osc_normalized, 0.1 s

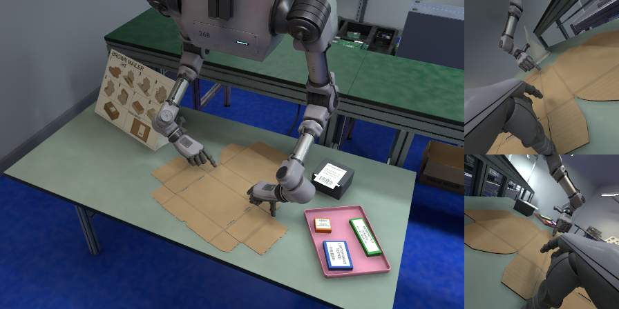R 41 -118 27, -10 28 -95, 19 95 26, 68, tips 15 -9 123, 26 104 124, 5 43 74, -11 40 66, -27 38 59. L 129 168 23, 0 -23 -97, 18 96 -23, 72, tips 13 14 122, 26 -104 124, 5 -43 74, -11 -40 67, -27 -38 59. Base. Camera 1083 508 1112, -69 -33 -65, -44 90 1

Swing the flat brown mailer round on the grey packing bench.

[0.063, -0.034, 0.000, -0.005, -0.040, 0.008, -0.51, 0.000, 0.000, 0.000, 0.000, 0.000, 0.000, 0.000, 0.000, 0.000, 0.000, 0.000, 0.000, 0.000, 0.000, 0.000, -0.002, -0.019, -0.002, 0.002, 0.012, 0.023, -0.20, 0.005, -0.006, 0.001, 0.000, 0.000, 0.000, 0.000, 0.000, 0.000, 0.000, 0.000, 0.000, 0.000, 0.000, 0.000, 0.000, 0.000, 0.000]
